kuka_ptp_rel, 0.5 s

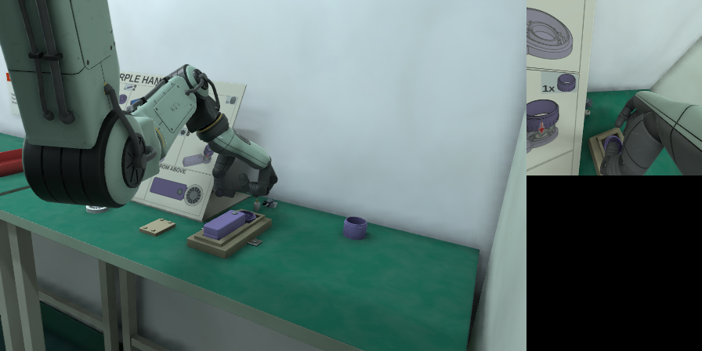R joints -27 8 95 -33 -86 72, 581 140 59, 7 8 -99, 70 -72 0, 19, tips 22 30 129, 23 84 131, 8 52 90, -13 49 80. Torso joints 751. Camera -90 -336 368, 80 51 -30, 55 -83 5

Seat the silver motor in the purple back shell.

PTP_REL {A1 3.93, A2 2.81, A3 -3.09, A4 6.75, A5 8.83, A6 -22.33}
GRIP(18.9)
